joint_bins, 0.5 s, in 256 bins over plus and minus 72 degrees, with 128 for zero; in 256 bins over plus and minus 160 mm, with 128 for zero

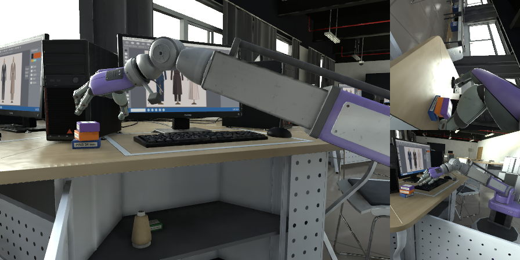R joints 23 111 198 -6 -47 -45, 793 -357 466, 26 -68 -68, 97 19 18, 86, tips 15 -3 122, 24 97 121, 6 98 123, -9 32 79, -18 32 70. Torso joints 254. Camera 665 366 498, -15 -98 -11, -99 15 1

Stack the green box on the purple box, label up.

117 126 61 118 125 160 237 128 128 128 128 128 128 128 128 128 128 128 128 128 128 128 128
